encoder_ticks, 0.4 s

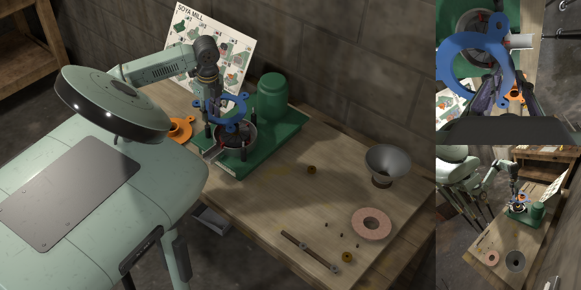R joints -85 112 64 117 58 102 -120, 571 123 219, -1 2 -100, -98 18 2, 28. Torso joints 588. Base. Camera -303 -647 1285, 53 45 -72, 61 -79 -5
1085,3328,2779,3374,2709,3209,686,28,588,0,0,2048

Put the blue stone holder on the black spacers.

1129,3325,2766,3431,2698,3179,548,0,587,0,0,2048
